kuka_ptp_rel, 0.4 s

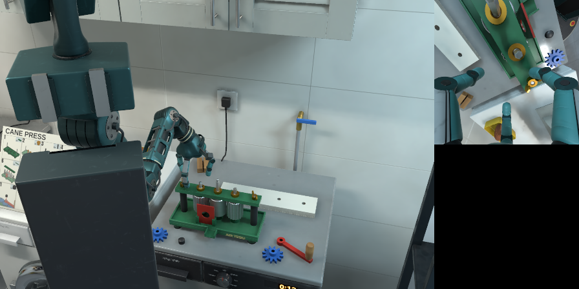R joints 26 24 90 -35 -93 -126, 462 -257 1010, 0 0 -100, -3 100 0, 90, tips 0 -54 152, 47 27 152, -46 27 152. Torso joints 828. Base. Camera -782 -109 1929, 83 -16 -54, -20 -98 -2

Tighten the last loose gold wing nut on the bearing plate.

PTP_REL {A1 -2.63, A2 -1.44, A3 2.50, A4 -1.20, A5 -2.17, A6 1.28}
GRIP(90.5)
SET_base({forward -0.1, left 0.0, turn_left -0.06})
